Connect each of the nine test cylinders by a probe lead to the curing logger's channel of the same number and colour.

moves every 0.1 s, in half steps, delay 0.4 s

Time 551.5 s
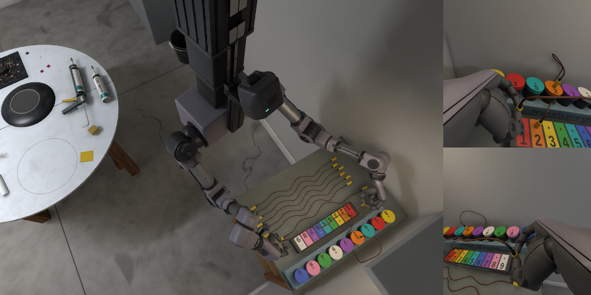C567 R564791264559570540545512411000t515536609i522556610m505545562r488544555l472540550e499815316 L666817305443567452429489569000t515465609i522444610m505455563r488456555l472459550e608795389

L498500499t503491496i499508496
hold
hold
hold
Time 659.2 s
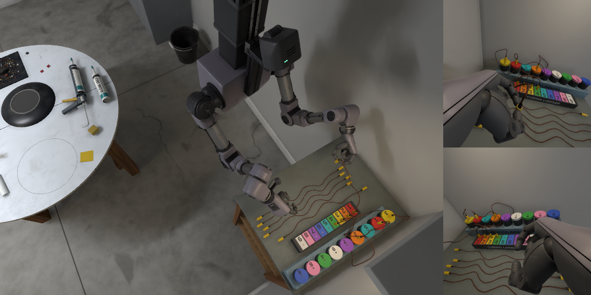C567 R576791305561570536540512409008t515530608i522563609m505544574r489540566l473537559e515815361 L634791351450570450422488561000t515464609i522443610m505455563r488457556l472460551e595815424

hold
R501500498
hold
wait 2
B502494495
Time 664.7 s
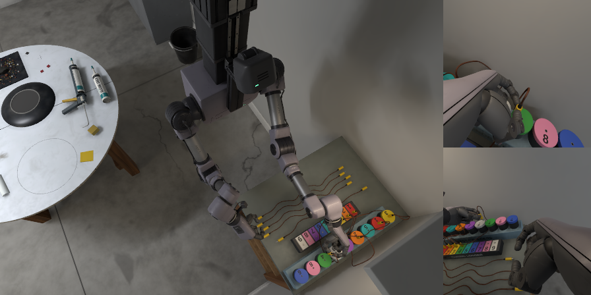C567 R542791280565570528528513405008t515530608i522563609m505544574r489540566l473537559e488815344 L613802252463567436409489541000t515464609i522443610m505455563r488457556l472460551e570783364

L501504478
L502498473
L501500478
L501500487
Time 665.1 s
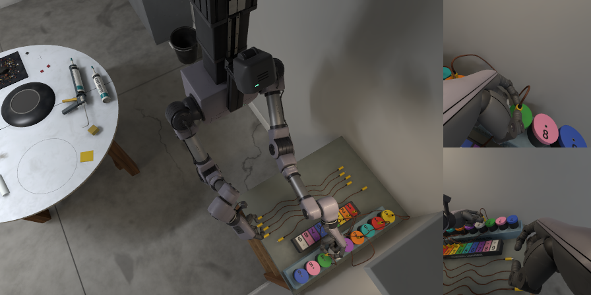C567 R542792281565570528528513405008t515530608i522563609m505544574r489540566l473537559e488815344 L612807252463567435409490541000t515464609i522443610m505455563r488457556l472460551e570784364

L500500496
L500502500
hold
L500506500
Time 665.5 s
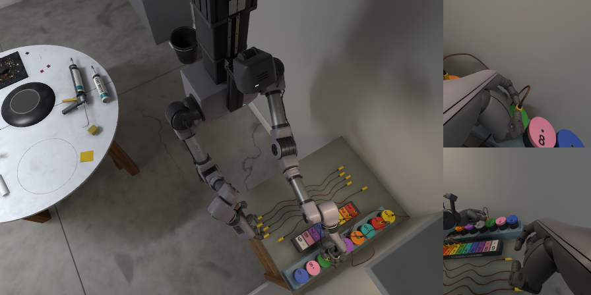C567 R542791281565570528528513405008t515530608i522563609m505544574r489540566l473537559e488815344 L613807246463567435409490541000t515464609i522443610m505455563r488457556l472460551e572776361

L500506500
L500506500
L500506500
hold
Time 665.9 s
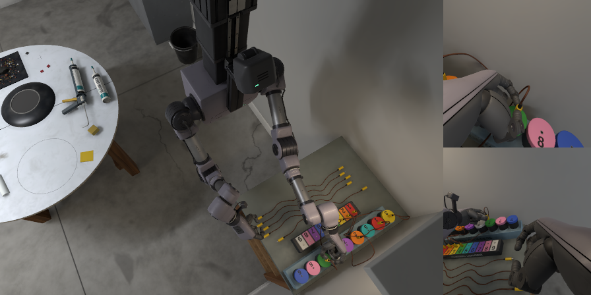C567 R542791281565570528528513405008t515530608i522563609m505544574r489540566l473537559e488815344 L613807246463567435409490541000t515464609i522443610m505455563r488457556l472460551e572776361

hold
L499504502
L499506502
L499506502i499509495
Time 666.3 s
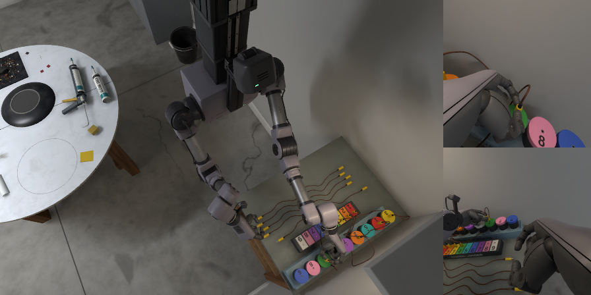C567 R542791281565570528528513405008t515530608i522563609m505544574r489540566l473537559e488815344 L612808246463567435409490541000t515464609i522443610m505455563r488457556l472460551e572776361

L499506502t502490495i499510493
Lt503488494i499512492
Lt503486493i499513491
Lt503484492i499514491
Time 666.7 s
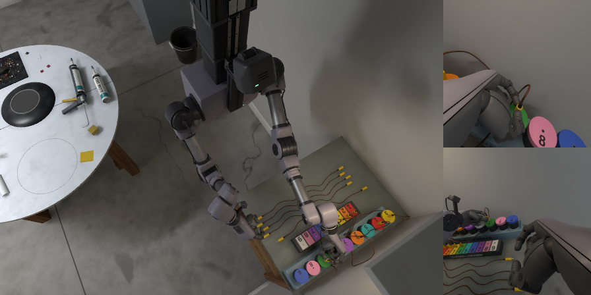C567 R542791280565570528528513405008t515530608i522563609m505544574r489540566l473537559e488815344 L612809246463567435409490541000t516464609i522443610m505455563r488457556l472460551e572777362

Lt504483491i499515490
hold
hold
hold
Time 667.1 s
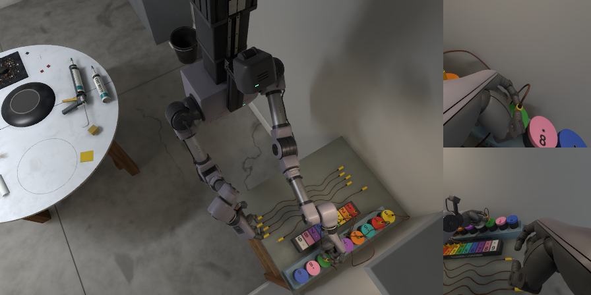C567 R542791280565570528528513405008t515530608i522563609m505544574r489540566l473537559e488815344 L612809246463567435409490541000t516464609i522444609m505455563r488457556l472460551e572777362

Lt504480488i499518487
Lt505474483i498523482
L500504500t505473482i498524481
L500506500t506473482
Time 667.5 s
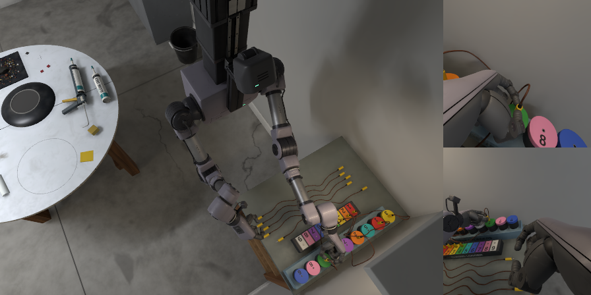C567 R542791280565570528528513405008t515530608i522563609m505544574r489540566l473537559e488815344 L612809247463567435409490541000t516464609i522444609m505455563r488457556l472460551e572777362

L500508500i498524480
L499510502
L498512503
L499510502
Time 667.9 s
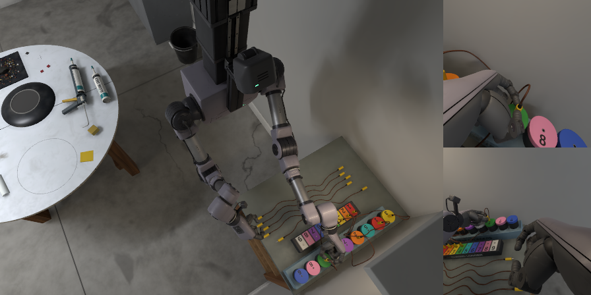C567 R542791280565570528528513405008t515530608i522563609m505544574r489540566l473537559e488815344 L612809246463567435409490541000t515464609i522444610m505455563r488457556l472460551e572777362

L499512502
L499512502
L498516503502500501500
L498518503
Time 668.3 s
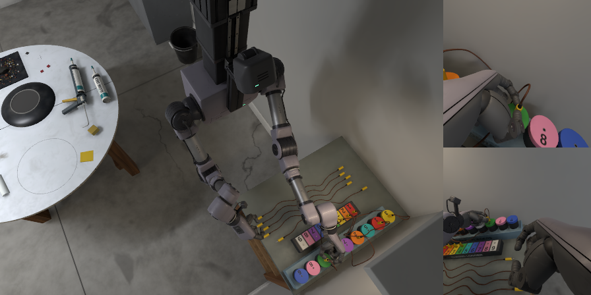C567 R542791280565570528528513405008t515530608i522563609m505544574r489540566l473537559e488815344 L612810246463567435409490541000t515464609i522444610m505455563r488457556l472460551e572778362

L498520503
L497522505
L496524507
L496526507
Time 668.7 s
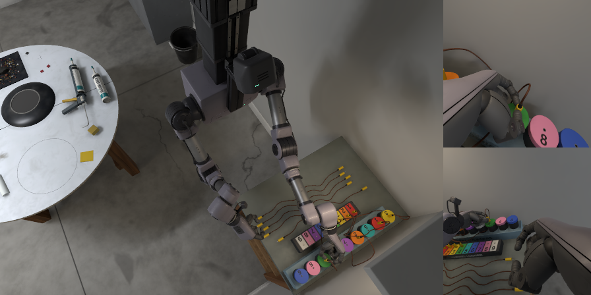C567 R542791280565570528528513405008t515530608i522563609m505544574r489540566l473537559e488815344 L613810246463566435409490541000t516464609i522444610m505455563r488457556l472460551e572777362

L496526507
L497522505
hold
L497520505
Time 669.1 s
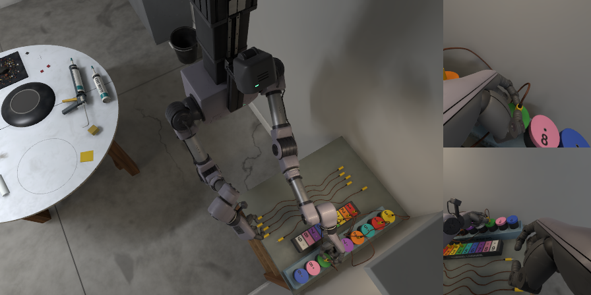C567 R542791280565570528528513405008t515530608i522563609m505544574r489540566l473537559e488815344 L613812246463566435409490541000t516464609i522444609m505455563r488457556l472460551e572778362

L497518505
L498518503
L496516502
hold
hold
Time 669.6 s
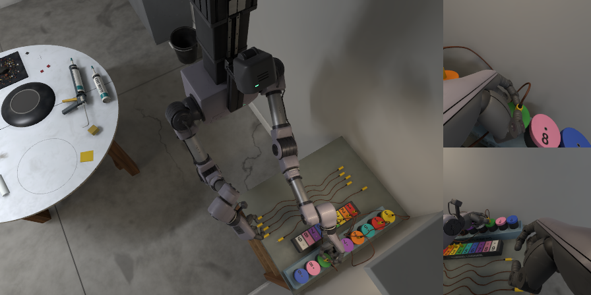C567 R542791280565570528528513405008t515530608i522563609m505544574r489540566l473537559e488815344 L613812246464567435409490541000t516464609i522444609m505455563r488457556l472460551e572778362

L499508502t503485492i499514491
L502500501t500501500i500501500
L502498501i500499500
L502494501t500501500
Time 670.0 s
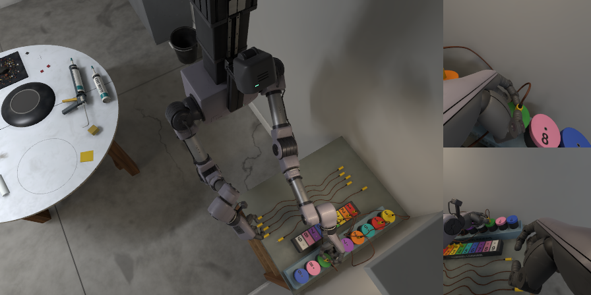C567 R542791280565570528528513405008t515530608i522563609m505544574r489540566l473537559e488815344 L613812246464567435409490541000t516464609i522444609m505455563r488457556l472460551e572777362

L507488511t500501500i500498500
L515476525t500501500
L521458535t500505500i500495500m500501502r500501502l500501502
L523440539i500495500m500501506r500502506l500501504
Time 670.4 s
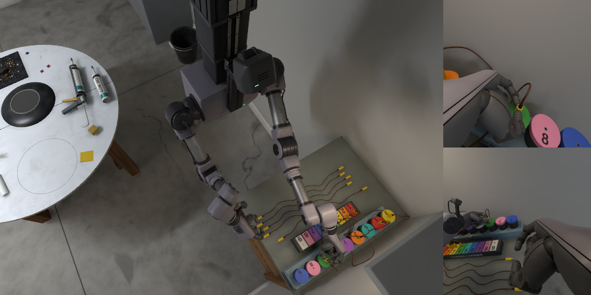C567 R542791281565570528528513405008t515530608i522563609m505544574r489540566l473537559e488815344 L613811247463567436409489541002t515466609i522443610m505455563r488457556l472460551e573776361

L519432534t500503499r500503506l501502505
L515436525m500500506r500502507l500502505
L508462514m500500506r500501505l500501504
L502486504m500500505l500500503
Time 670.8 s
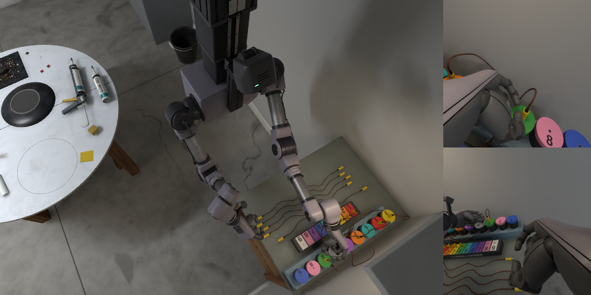C567 R542791281565570529528513405008t515530608i522563609m505544574r489540566l473537559e488815344 L616805252463567435409489540005t515468609i522440610m505456563r488457557l472461552e573784365

Lr500500502l500500502
Lm500500502
Ll500500501 B499500500
B493503501
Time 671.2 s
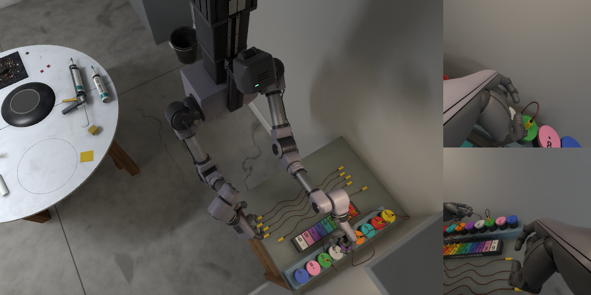C567 R542791280565570528528513405008t515530608i522563609m505544574r489540566l473537559e488815344 L619794257463567435409489541008t515470608i522437610m505457572r489460565l473462558e573784365

B483509502
B470515503
B459520503
L500502504 B449524504
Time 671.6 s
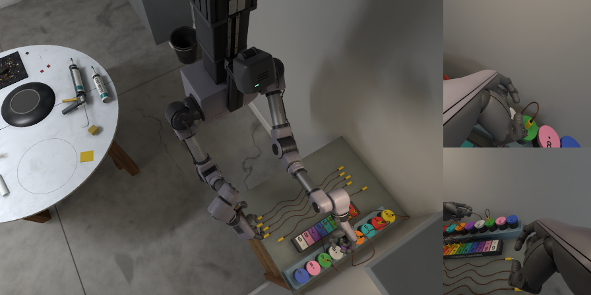C567 R542791281565570528528513405008t515530608i522563609m505544574r489540566l473537559e488815345 L619794257463567435409489541008t515470608i522437610m505457574r489460566l473462559e573784366

B444526505
B443526506
B444526505
B449525504
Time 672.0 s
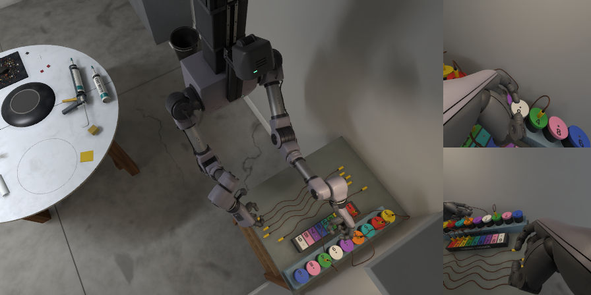C567 R542791299565570529529513405008t515530608i522563609m505544574r489540566l473537559e487815362 L619794276464567435409489540008t515470608i522437610m505457574r489460566l473462559e573784385

B456521504
B467516503
B478510502
B490505501
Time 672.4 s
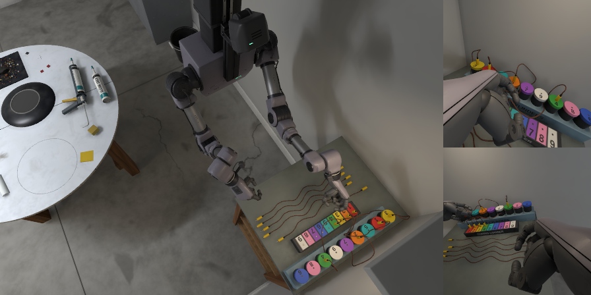C567 R541792326564570530530513406008t515530608i522563609m505544574r489540566l473537559e486815388 L619794305465567435408489538008t515470608i522437610m505457574r489460566l473462559e571784412

hold
hold
hold
hold
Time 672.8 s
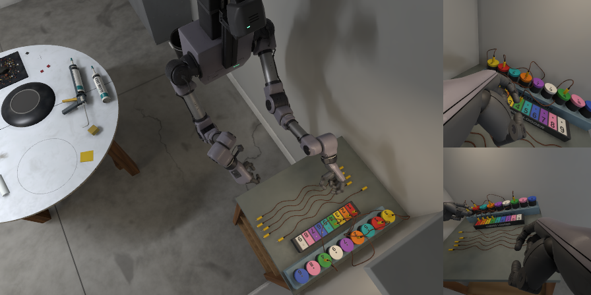C567 R541792339564570531531513406008t515530608i522563609m505544574r489540566l473537559e485815400 L618794317465567434408489538008t515470608i522437610m505457574r489460566l473462559e570784424

hold
hold
R503512488494500510500t500499500i500501500 L510510514510504492500t500501500i500499500
R508524476489498521500t500496500i500505500 L521520527519508481500t500505500i500495500
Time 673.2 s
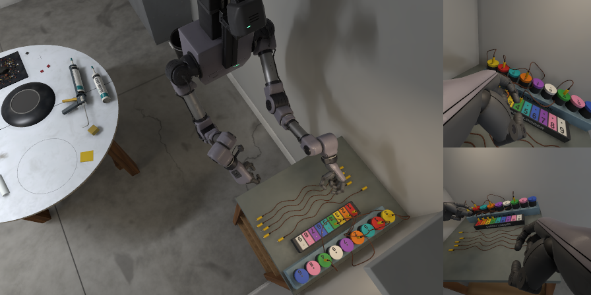C567 R541791338564570531531513406008t515530608i522563609m505544574r489540566l473537559e485815399 L619794316465567434408489538008t515470608i522437610m505457574r489460566l473462559e570784423

R512528470486496529500t501492500i501508500 L528526534525512475500t500509501i501492500
R511530467485498531500t500489501i501510500 L528528534527512477500t500511502i501489500
R510532466483498532500t500488502i501511501 L528530534528512475500t500512502i501489501
R510534469483498532500t500489505i501511505 L529530537528512475500t500511505i501489505
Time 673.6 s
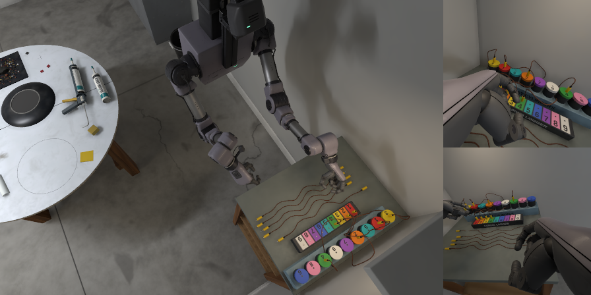C567 R542795334557578527531511405012t515528608i523566609m505544574r489540566l473537559e488814399 L622797321469575442409494540012t515473608i523434610m505457574r489460566l473462559e571784424

R511532467483498532500t500489509i501510509 L529530537528512475500t500511509i501489510
R511532467484498533500t500491511i500510512 L529530537528512475500t500510511i501493511
R510532469484496533500 L527530536528512475500i500495508
R510532469483496532500 L527530536525512475500i500497504
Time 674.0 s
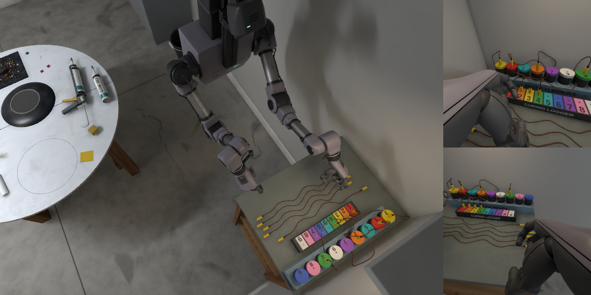C567 R543802327537591518531507405032t515514611i524579613m505544574r489540566l473537559e497809400 L628804329480590461412501548033t515486612i524421613m505457574r489460566l473462559e573785425

R512530470483498532500t500498502 L529530537525512475500
R512532470483498532500 L528530539528512475500
R512532470483496532500 L528530539528514475500
R510532469483498532500 L527530536528514475500
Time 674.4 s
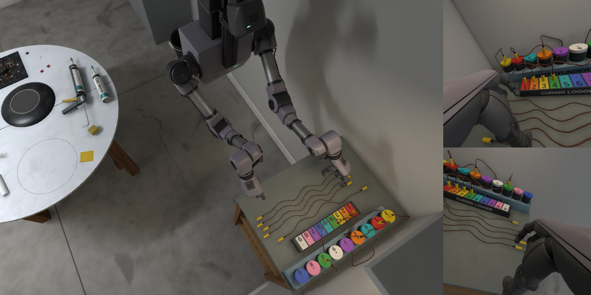C567 R544809320517598509532504405044t515507621i524587623m505544574r489540566l473537559e503805401 L634810336493597478417506556045t515495622i524413623m505457574r489460566l473462559e574786426

R510532469483498532500 L529530537528512475500
R510534469484498533500 L529530537528512475500
R509532470484496530500 L528530539528512475500
R509532470484496530500 L526530538528512475500
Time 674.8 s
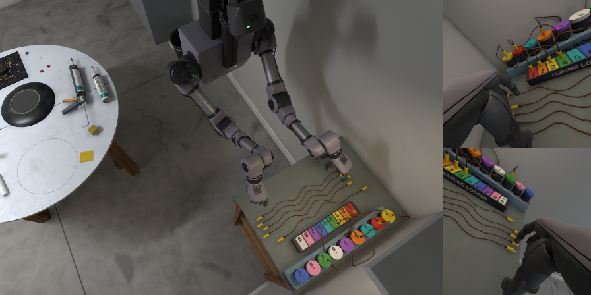C567 R546816313490599496533500406045t515505622i524587623m505544574r489540566l473537559e508802401 L641817346512599500426509566045t515495622i524412623m505457574r489460566l473462559e574789428

R510532473484496530500 L526530538525512475500
R510530473484496530500 L527530536525512475500
R508528476486496526500 L525528532524510477500
R504520482488498519500 L517520525520508484500
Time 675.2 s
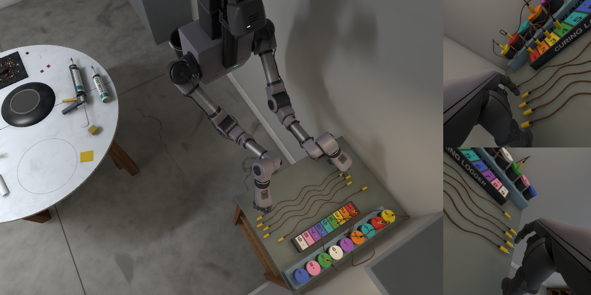C567 R547823306468593485536497407045t515505622i524587623m505544574r489540566l473537559e510799400 L648823355531594517433508574045t515495622i524412623m505457574r489460566l473462559e574793430

R502512489494498510500 L510512514511506490500
hold
L500500500
hold
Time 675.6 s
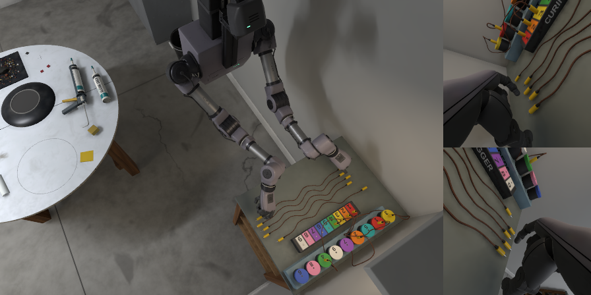C567 R548828301453585475539495408045t515505622i524587623m505544574r489540566l473537559e512796398 L653828362545585529440505580045t515495622i524412623m505457574r489460566l473462559e574797434

hold
hold
R496522502499500502500 L500522507
R490544505 L499544513500498500500
R490550508 L499550513
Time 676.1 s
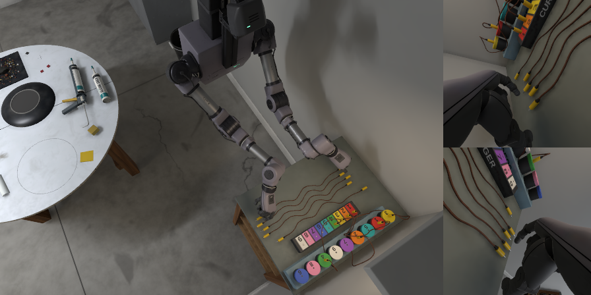C567 R548828301453584475539495408045t515505622i524587623m505544574r489540566l473537559e511796398 L653828362546584529440505580045t515495622i524412623m505457574r489460566l473462559e574798434

R495540504 L500540504
R502524497 L501524498499500502500
R501518498 L501516498
R500512500 L500512500500500500500
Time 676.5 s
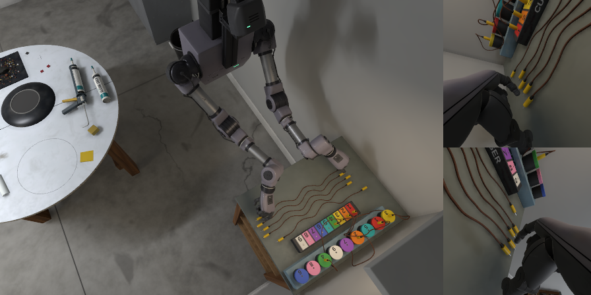C567 R546835302452584475539495408045t515505622i524587623m505544574r489540566l473537559e510798399 L653835364546584529440505580045t515495622i524412623m505457574r489460566l473462559e573800436

R499508502 L500508500
R500504500 L500504500
hold
Ri500501500 L499504502
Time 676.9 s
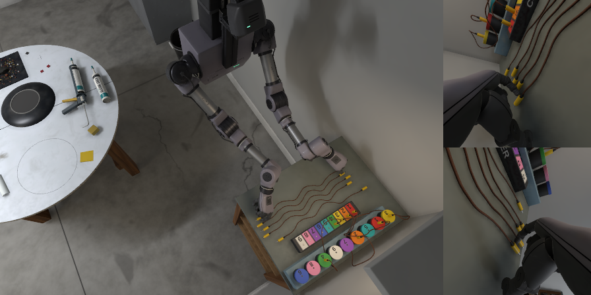C567 R546839301452584474540495408045t515505622i524587623m505544574r489540566l473537559e509798398 L653839364545584529440505580045t515495622i524412623m505457574r489460566l473462559e573800436

hold
Rt500502498i500499498 Lt500498498i500501498
R494506501498500503500t501505493i500496493 L501506506502500497500t500495493i500505493
R493508500496500507500t501508489i500492489 L503508507505500492500t500491489i499508489
R492508502495500508500t501510488i500490489 L502508508505500492500t500490489i499510489
R494504501496500507500t500511492i499490493 L501504506504500493500t500489493i499510493
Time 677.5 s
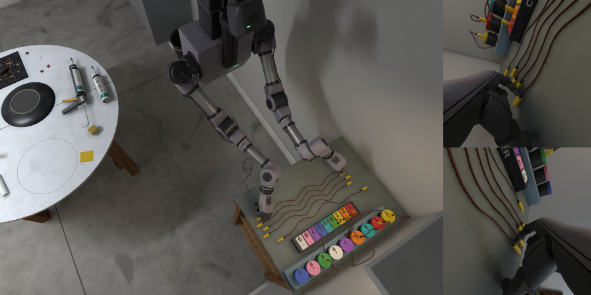C567 R547839301452584474539494408044t515506621i524586622m505544574r489540566l473537559e509799398 L653839363546584529440506580044t515494621i524413622m505457574r489460566l473462559e573800436

R494504501494500506500t500511496i499490497 L501504506501500494500t500489497i499510497
R494504501494502506500t500510499i499490499 L501506506501498494500t500490499i499509499
R494504501497502505500t500511500i499490500 L502504504504498493500t500490499i499507499
R498502499497500505500t500504500i500498499 L502502501504500493500t500493500i499505500
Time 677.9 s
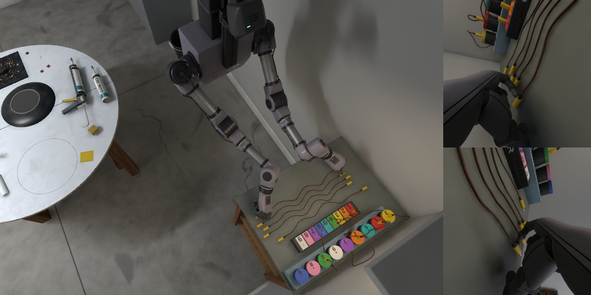C567 R545841301448581472540494408028t516516609i523575610m505544574r489540566l473537559e509799399 L654841365550581531440506580028t515483610i523424611m505457574r489460566l473462559e573801437

R501500498497500505500t501505498i500493497m500500498r500500498l500501498 L501500498501500494500t500495500i499505500
R502500497496500507500t501510495i499488493m500500497r500500497l500500497 L501500498501500494500t501504499i500503499m500500499
R502500497496500507500t501513494i499486493m500500497r500500497 L502500497503500495500t501497497i499510496m500500497r500500498l500500498
R502500497495500504500t499495502i500503503m500500502r500500502l500500502 L500500496503500495500t502489494i499515492r500500497
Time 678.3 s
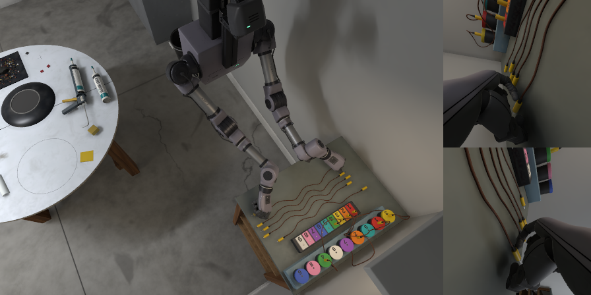C567 R544841301444577469539492408011t516528608i523565609m505544574r489540566l473537559e509800399 L655841366554577533440508579010t515471609i523435610m505457574r489460566l473462559e573802437

R504502498497500505500t500495502i500504504 L500500496503500492500t501486495i499515493m500500497l500500497
R504502498497502505500t501498502i500501503m500500501r500500501l500500501 L500502496501498494500t499504502i500494503m500500502r500500502l500500502
R502502497497502505500t501507498i500493497m500500497r500500497l500500497 L502504497503498495500t500504502i500496504m500500502r500500502l500500502
R502504497496500502500t499501501i500502501m500500501r500500501l500500501 L502506497502500497500r500500501l500500501
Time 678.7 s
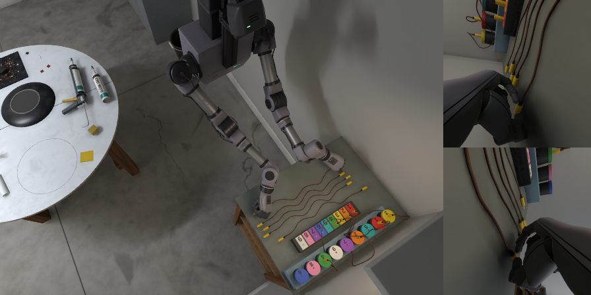C567 R544841301441574467540491409000t515535605i522556605m505544572r489540564l473537557e509799398 L655841365557575535440509579002t516468606i522444606m505456572r489460564l473462558e573801437

R501506498t499499501m500500502r500500501 L502504497t500500501i500496502m500500501r500500501l500500501
R501506498t499496502i500507503r500500502l500500502 L501504498m500500501
Rt500498501i500503501 L501502498t500499500
Li500497501
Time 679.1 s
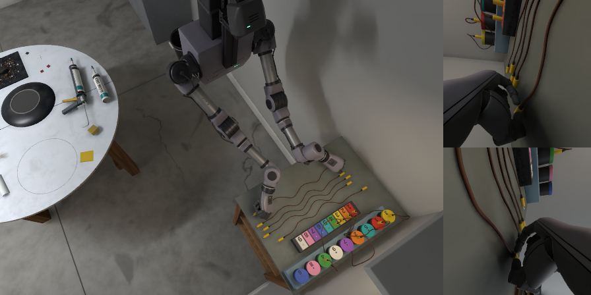C567 R545841300439571466539490409001t516534607i522556607m505544572r489540564l473538557e510797397 L655842364559572537440510579006t516470608i522441609m505457573r489460565l473462559e573800436

hold
Ri500502501 Li500497501
hold
Rt500503500i500500501 Lt500498500i500500501
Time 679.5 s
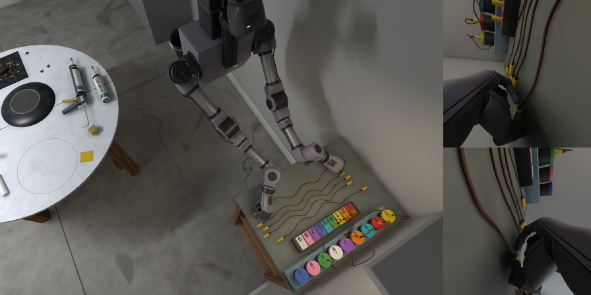C567 R545842300439571465539489409007t515530609i522561609m505544575r489540566l473538559e510796396 L656842364560572536440510579006t516469608i522439609m505457574r489460566l473462560e573799436

Rt500506500i499496501 Lt500495500i500504500
Lt500495500
Ri499495501 Lt500496500i500505500
Rt500503500i499495500 Lt500497500i500505500
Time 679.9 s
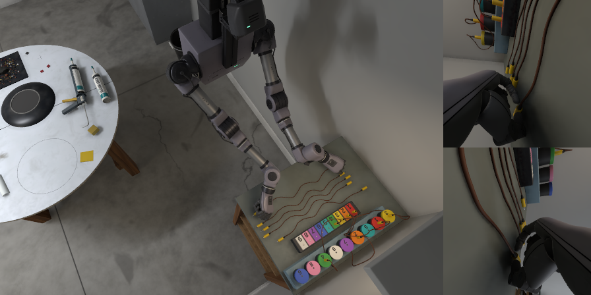C567 R545842300439571465539489409007t515531609i522561609m505544575r489540566l473538559e510796396 L656842364560572536440510579007t516469608i522438609m505457574r489460566l473462560e573799436

Rt501503497i500495497m500500499r500500499 Lt500500499i500502499
Rt502510494i499490493m500500497r500500497l500500498 Lt501494496i499507496m500500498r500500498l500500498
Rt503515491i499486490 Lt502487492i499511492m500500497r500500497
R499500502m500500497r500500497l500500497 L499500502t502490495i499509495l500500497
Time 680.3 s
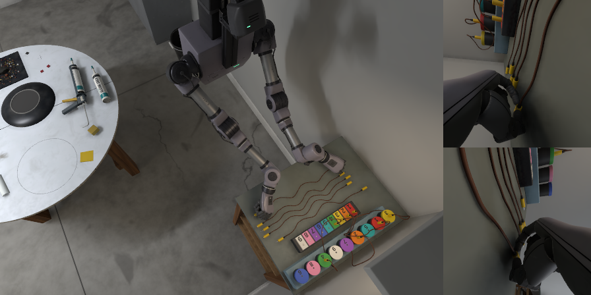C567 R545842299439571465539489409000t515535609i522557610m505544575r489540566l473538559e510796396 L656842364560572536440510579000t515465609i522442610m505457574r489460566l473462560e573799436

R501486503t503516492i499485491m500500497r500500497 L498486499t502492496i500507496m500500497r500500497
R504470505t503514493i499487492m500500497l500500498 L495470497t502495498i500505497m500500497r500500497l500500498
R510452506503502492500t502509496i499491495m500500497r500500497l500500498 L490450494495498504500m500500497l500500498
R512440507507502485500t502507497i499493496m500500497r500501497l500500498 L483440494490498512500m500500497r500500497l500500498
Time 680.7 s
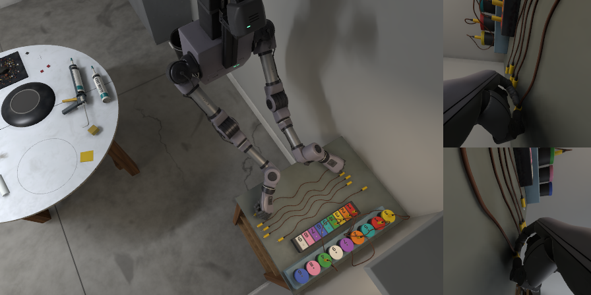C567 R545842299439571465539489409000t515536608i522557609m505544572r489540563l473538557e510796396 L656842364560572536440510579000t515464607i522443609m505456572r489460563l473462558e573800436

R511436512512502477500m500500497l500500498 L476436497484496521500t501493497i499507497m500500497l500500498
R509438515515504472500t502508496i499491495m500500497r500501497l500501498 L471438501480496528500t501492497m500500497r500499497l500499498
R504444519517504468500t502510495i499490494m500500497r500501498l500501498 L468444501478496531500t501491496i499509496m500500497l500499498
R500446519518504467500t503512494i499488493m500500497l500501498 L466448505478496531500t502489495i499510494m500500497r500499498l500499498
